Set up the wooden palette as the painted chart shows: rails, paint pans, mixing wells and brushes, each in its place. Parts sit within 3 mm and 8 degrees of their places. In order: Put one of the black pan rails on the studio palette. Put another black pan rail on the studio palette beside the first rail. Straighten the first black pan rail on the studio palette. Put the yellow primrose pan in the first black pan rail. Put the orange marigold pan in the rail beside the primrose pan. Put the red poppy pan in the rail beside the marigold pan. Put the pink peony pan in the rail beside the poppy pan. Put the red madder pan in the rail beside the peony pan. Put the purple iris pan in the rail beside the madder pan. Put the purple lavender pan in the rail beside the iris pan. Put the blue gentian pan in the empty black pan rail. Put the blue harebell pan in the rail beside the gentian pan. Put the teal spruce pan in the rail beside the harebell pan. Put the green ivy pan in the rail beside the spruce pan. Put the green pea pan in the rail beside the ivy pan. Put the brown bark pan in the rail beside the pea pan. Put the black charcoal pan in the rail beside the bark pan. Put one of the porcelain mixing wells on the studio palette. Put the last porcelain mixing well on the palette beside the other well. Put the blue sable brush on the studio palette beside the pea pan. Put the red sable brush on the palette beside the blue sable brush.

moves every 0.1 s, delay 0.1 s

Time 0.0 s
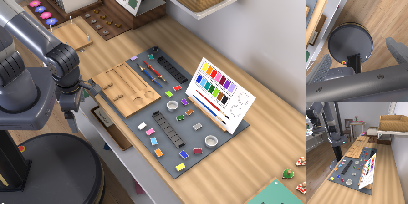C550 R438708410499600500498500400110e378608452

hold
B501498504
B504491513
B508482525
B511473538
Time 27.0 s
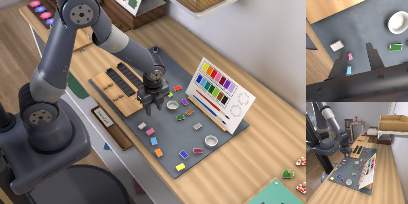C550 R498748442500600501584499554038e451620430

R527500440499502500500
R526500441499502500500
R526501442499502500500
R526504442499502500500
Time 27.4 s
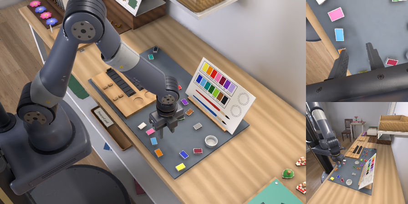C550 R509748417500600501586500552038e457622417

R525508443499502499500
R520514455500502499500
R513517471
R506512486
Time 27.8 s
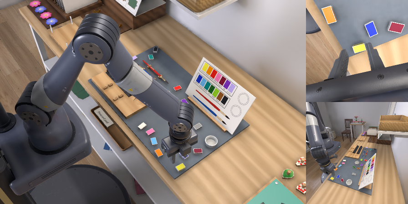C550 R518753395500600501587500549038e465628406

R502504496499500500500
hold
hold
hold
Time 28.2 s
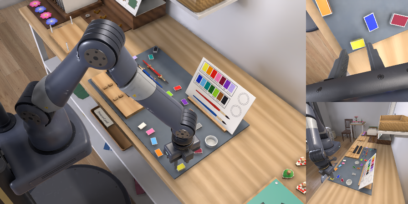C550 R520755393500600500587500549038e467630403

hold
R499499501
hold
R499499501
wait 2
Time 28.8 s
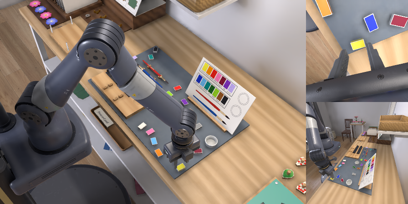C550 R519755394500600500587500549038e467630404

hold
R501509500
R502517501
R501519501
R500515500
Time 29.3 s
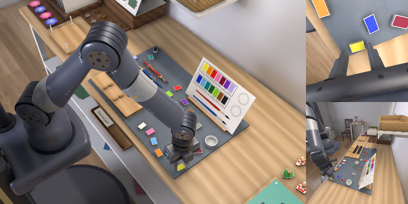C550 R520759394500600500587500549038e470632403

R499508500
R499502500500499500487
hold
hold
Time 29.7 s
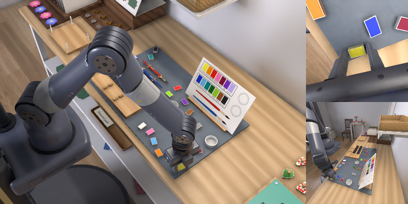C550 R520763394500600500587500550033e472635403

hold
R499496501500501499500
R498481503500506499494
R495466509500513500500
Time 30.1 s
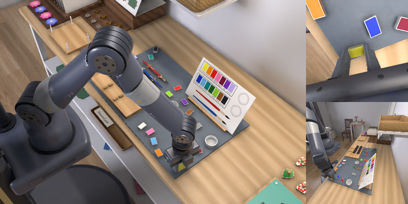C550 R520762394500600500587500549029e472634403

R486465527500524501500
R477472545500534501500
R473483555500539500500
R471493558501540500500
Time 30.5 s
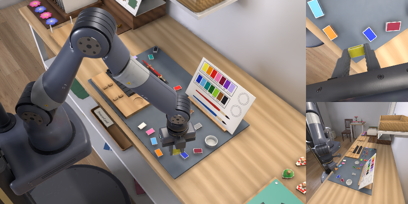C550 R515749405500600500599500517029e461625410

R471498559501540501500
R470499560501540501500
R471500560501540500500
R471500560501540500500
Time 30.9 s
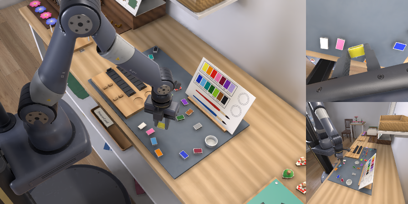C550 R502747431500600499591500458029e453620423

R471500560502540500500
R471500559502540500500
R470501559501540501500
R470500560501540501500
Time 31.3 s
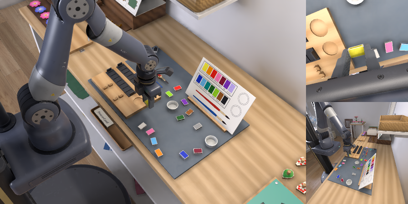C550 R490747457501600500551499414029e447618435

R471500560501540501500
R472500560501540501500
R471501560501540501500
R471501560501540500500
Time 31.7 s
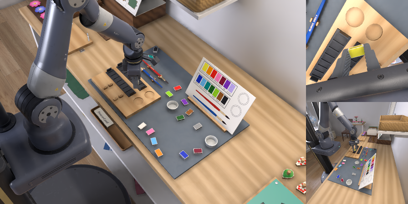C550 R478747483500600499493499400029e441620448

R471503560501540500500
R472507557501540501500
R478514545501534501500
R485518532501526500500
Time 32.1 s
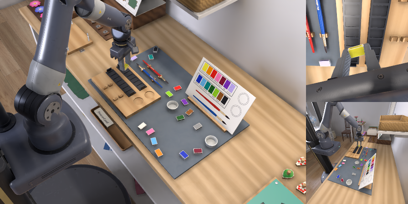C550 R466748508500600499438499422029e436625462

R493512516501514500500
R498504505501505500500
hold
hold
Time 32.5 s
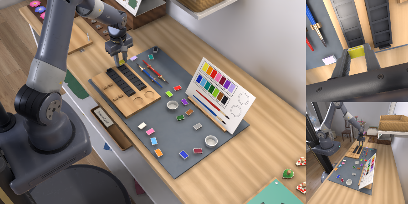C550 R462753517500600500421500439029e436630469

hold
hold
R501499498
R501499497
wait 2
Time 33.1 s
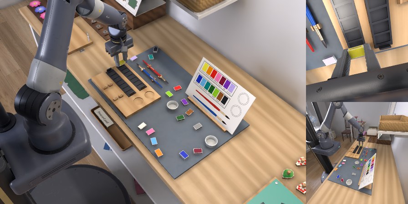C550 R462754517500600500421500439029e436630468

hold
R500508499
R500516500
R500515500
R500509499
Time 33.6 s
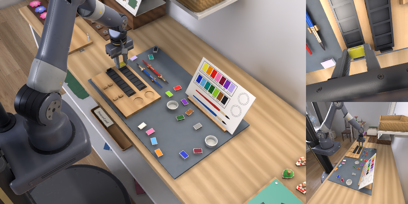C550 R462757517500600500421500439029e437632470

hold
R500501499
hold
hold
R500501499500500500510
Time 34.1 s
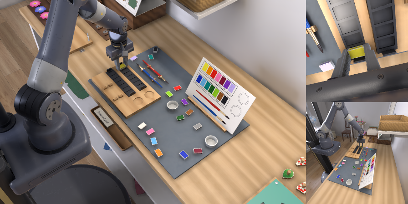C550 R462759517500600500421500439029e438633472

R500501499500500500509
hold
hold
R501492494500498500500
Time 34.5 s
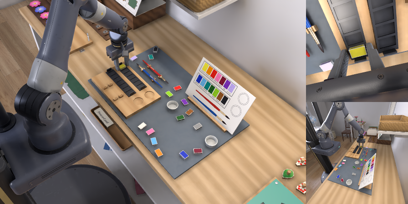C550 R462759517500600500421500439038e438633472

R503477487500494500500
R509470472501488500500
R517476452500482500500
R523487439500478500500
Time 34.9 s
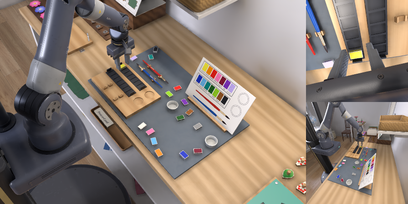C550 R465751509500600500429500429038e437627465

R524495435500477500500
R524498434499478500500
R524499435499478499500
R524500435500477499500
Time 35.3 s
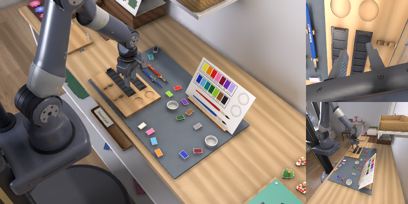C550 R475748481500600500457500410038e440620449

R524500435499477499500
R524500434499477499500
R524500434499477500500
R524500434499477500500
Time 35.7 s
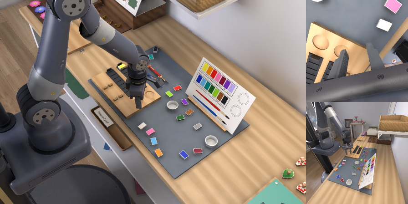C550 R485748453500600501490501400038e444617435

R525500434499478499500
R524502435499478499500
R524505435499477500500
R522510442499479500500
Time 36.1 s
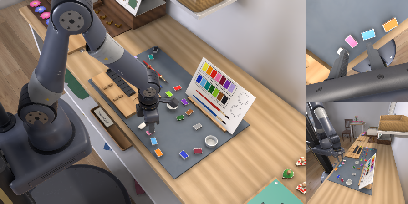C550 R495749424500600501524501403038e450618421

R516517457499483499500
R510516474498489499500
R505508489
R501502497499499500500
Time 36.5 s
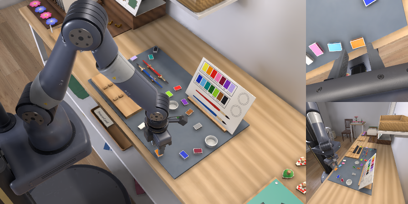C550 R501755408500600500545500410038e458622412

hold
R500500500
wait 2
R500500501
R500500502
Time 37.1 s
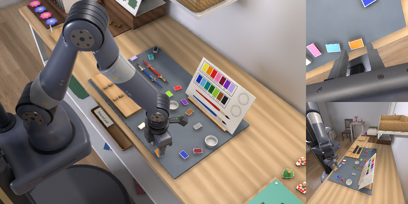C550 R501755408500600500545500411038e458623411

hold
hold
hold
R500509500500499500500
R500517500
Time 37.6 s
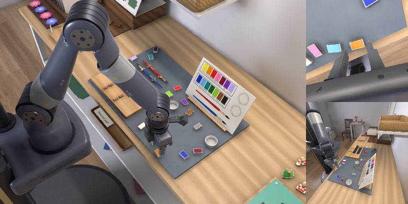C550 R501755408500600500545500411038e460624412

R500518500
R500515500
R499509500
R500502500500500500487
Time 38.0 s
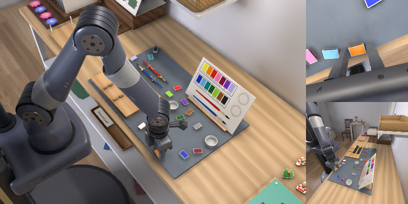C550 R501762409500600500546500411038e464627411

hold
hold
hold
R499496500
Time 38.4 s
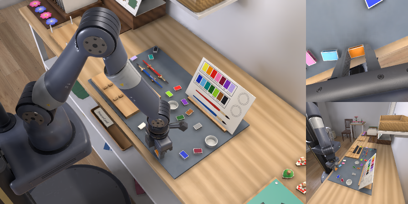C550 R501763409500600500546500411029e465628411

R498481503500503499494
R496466510500507499500
R489465529501514500500
R482473548501520501500
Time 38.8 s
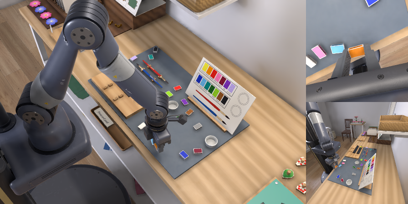C550 R500753412501600500538500408029e458623413

R478484559500522501500
R477493563501523500500
R477498563501523500500
R477500563501523501500
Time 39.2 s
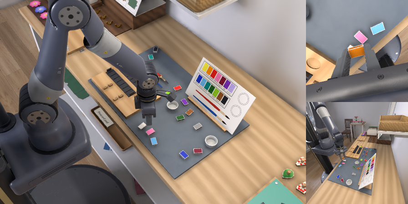C550 R491747438501600499505499400029e447617424

R477500564501523501500
R477500565501523500500
R478500564501523500500
R477501563501523501500
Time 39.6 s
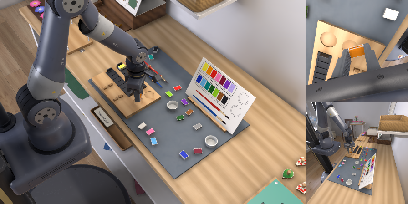C550 R481747466501600499471499404029e443617438

R477501563501523501500
R477501564501523500500
R478503564501523500500
R479507561501523501500
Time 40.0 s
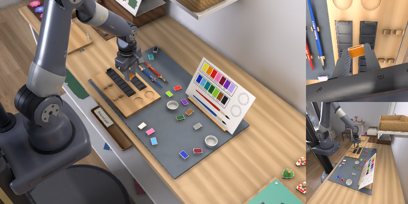C550 R472747493501600499440500420029e439621451

R483514548501519501500
R488518533501515500500
R494513518
R498505505501503500500
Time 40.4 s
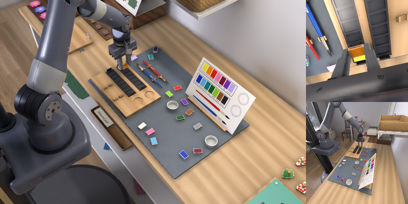C550 R465753512500600499421500438029e438628465

R500500499
hold
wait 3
R500499498
hold
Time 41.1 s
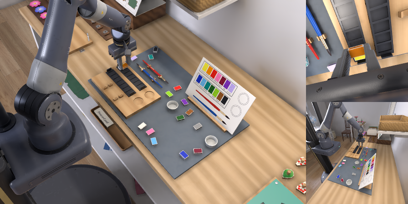C550 R465754513500600500420500439029e438629466

hold
hold
R500507499
R501513498
R501513498
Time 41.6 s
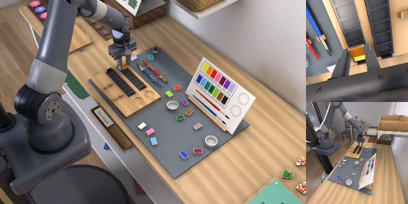C550 R465755512500600500421500439029e438630467

R500509499
R500504500
R500501499
hold
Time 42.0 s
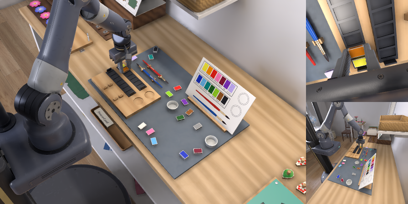C550 R466759512500600500420500439029e440632469

hold
R500500499500500500510
R500500499500500500509
hold
hold
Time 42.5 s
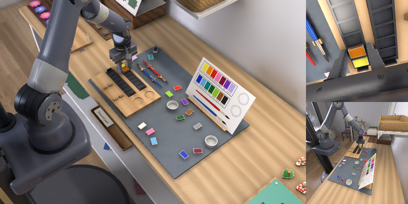C550 R466759512500600500420500439038e440632469

R502491498
R507477495499501499500
R520472489498502498500
R538477481497504497500
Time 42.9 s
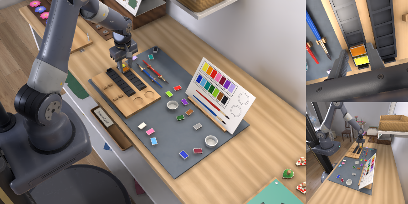C550 R467755512500600499420500440038e439630467

R551486476496505497500
R556493474495505497500
R557497474495505497500
R556499474495505496500
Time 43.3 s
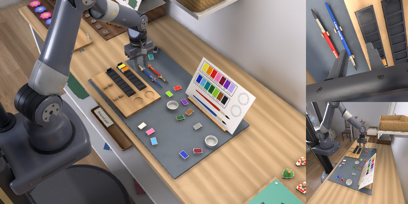C550 R487748502504600493416500445038e446629460

R556502473495505496500
R555505474495505497500
R547510478496504497500
R534516484497503497500
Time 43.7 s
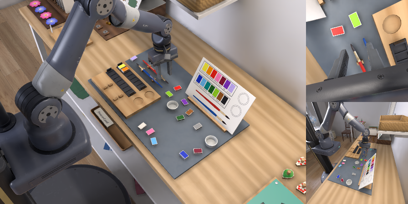C550 R511749491507599485412500452038e458635458

R519514490497502498500
R507507496
hold
hold
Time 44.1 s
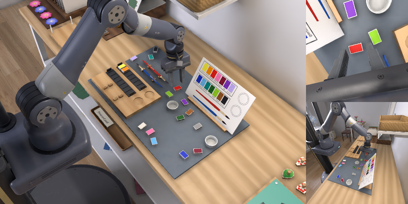C550 R521754486509598481411500455038e465641458

hold
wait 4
R500502502500501500500
R501506504500502500500
R501511502
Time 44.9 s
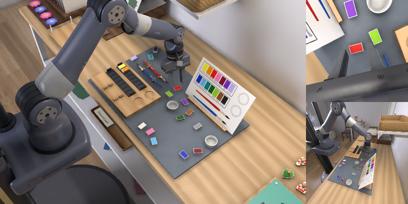C550 R521755487509598481411500455038e465642459

R500514500
R500513499
R500511499
R500506499
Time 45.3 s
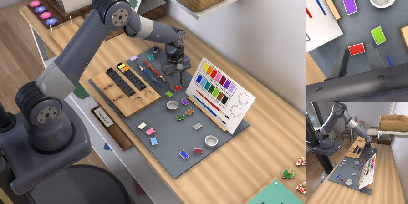C550 R522760487509598481410500456038e467645460

R499501499501500500487
hold
hold
hold
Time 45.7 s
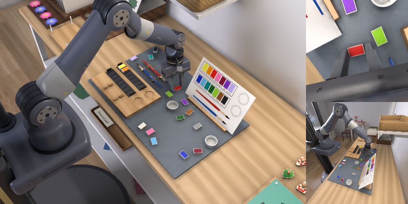C550 R522762487509598482410500456030e467646461

R500497500
R498483500500499500494
R493469502500498500500
R476466507500497500500
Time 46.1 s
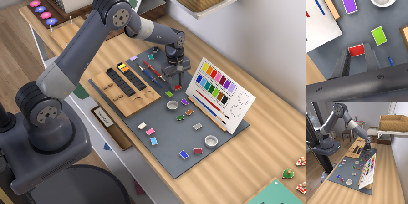C550 R522759488509598482410500456029e466644460

R459471514500496500500
R448481518499495500500
R445491519499494500500
R445497519500495501500
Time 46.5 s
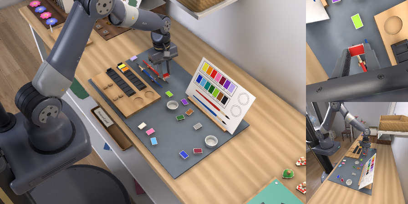C550 R506747493511598482413500450029e454633460

R444500520501495501500
R443504520501495500500
R446508519500495500500
R459512515500496501500
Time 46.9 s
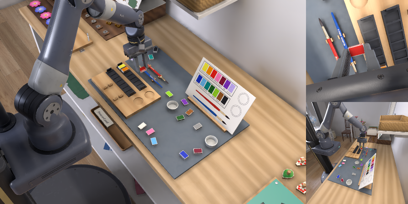C550 R482747503512598483418501443029e441629464

R473516509500497501500
R487511504
hold
hold
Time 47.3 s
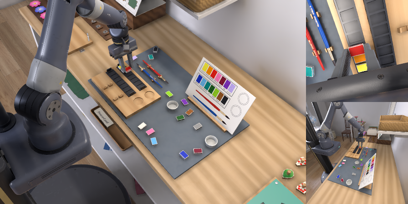C550 R469753508513598483420500440029e436630469

hold
R501499499500499500500
R500500499
R501506499
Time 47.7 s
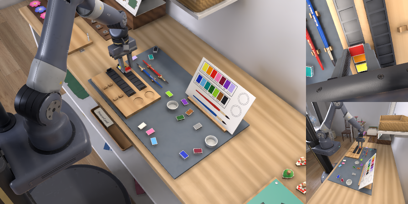C550 R469753508513598483421500439029e436630469

R501512499
R501512499
R500509499
R500504499
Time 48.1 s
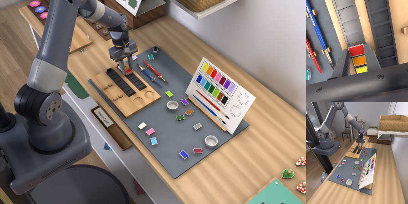C550 R469757508513598483421500439029e437633471

R500501499
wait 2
R500501499500500500510
R500501499500500500509
hold
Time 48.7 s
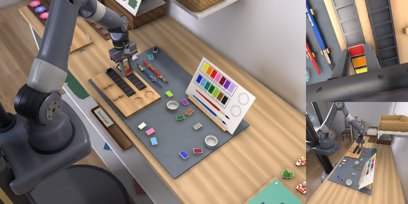C550 R469758508513598483421500439032e438633472

hold
R501491495501500500500
R503477488502500501500
R508472474502501502500
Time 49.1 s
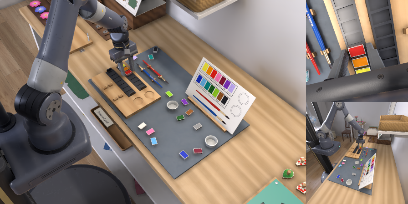C550 R469757507513598484421500439038e438632471

R514479455503501502500
R518489442503501502500
R519495438503501503500
R520499438503501503500
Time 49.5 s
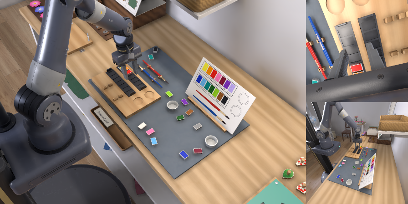C550 R475748490510599488420500440038e438623456

R520500439504501502500
R520500439504501502500
R519500439503502502500
R520502438503502503500
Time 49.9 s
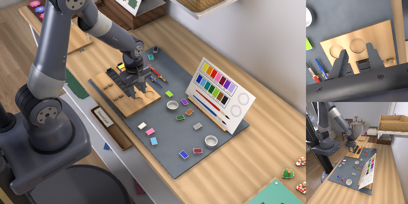C550 R483748463505600494419501441038e443618440

R520504439503501503500
R517510445502501502500
R512516460502501501500
R508515477501500501500
